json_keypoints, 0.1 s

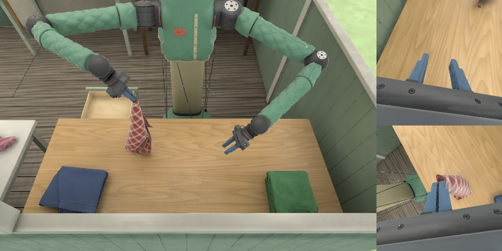R 658 -249 1296, 0 48 -88, 94 -29 -15, 2. L 781 200 1045, 25 -71 -66, -96 -8 -27, 40. Base. Camera 1388 1 2116, -57 0 -82, 0 100 1
{"right": {"points": [657.2, -306.6, 1401.0, 647.4, -245.5, 1297.6, 668.1, -251.8, 1294.2]}, "left": {"points": [751.0, 285.0, 1124.2, 751.6, 197.6, 1036.6, 809.5, 202.3, 1053.1]}, "base": [0.0, 0.0, 0.000]}

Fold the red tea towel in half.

{"right": {"points": [669.1, -291.6, 1435.7, 659.8, -224.2, 1336.3, 679.1, -228.6, 1333.5]}, "left": {"points": [742.6, 289.0, 1128.1, 737.1, 197.2, 1045.3, 795.9, 201.7, 1058.5]}}
